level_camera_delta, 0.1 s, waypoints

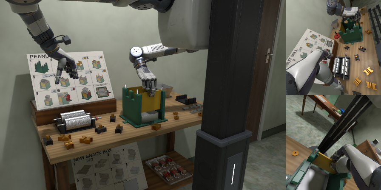R 46 320 1135, 8 100 -6, 50 -9 -86, 0, tips 15 40 124, 24 52 126, 6 53 125, -10 43 56, -22 42 51. L -322 213 974, -1 100 0, -38 0 -92, 96, tips 15 12 123, 21 -106 124, 4 -106 125, -13 -107 122, -28 -104 102. Base. Camera 1261, 0 28 96, 100 -1 0

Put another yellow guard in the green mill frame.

R500507500500500500502t500496500i500503500m500503500r500499500l500500500 L501499500501499500500 B500500500
